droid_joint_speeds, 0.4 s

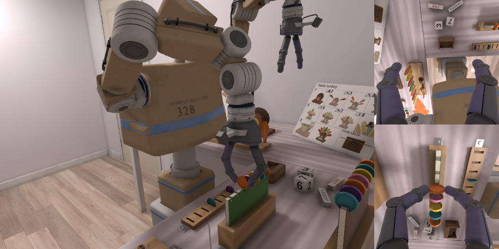R joints 125 18 -119 95 -70 29 -16, 420 -196 147, 0 0 -100, -100 0 0, 27, tips 0 -22 146, 0 22 146. L joints 161 -4 -143 72 -79 81 -133, 371 173 384, 0 0 -100, 0 -100 0, 126, tips 0 75 146, 0 -74 147. Torso joints 435. Base. Camera 718 -642 424, -71 66 -25, 70 71 -8

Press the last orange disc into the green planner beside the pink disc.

[-0.04, 0.00, 0.00, 0.02, 0.02, -0.04, 0.02, 0.90, 0.000, 0.000, 0.000, 0.000, 0.000, 0.000, 0.00, 0.00, 0.00, 0.00, 0.00, 0.00, 0.00, 0.00, 0.000, 0.000, 0.000, 0.000, 0.000, 0.000, 0.000, 0.000, 0.000, 0.000]
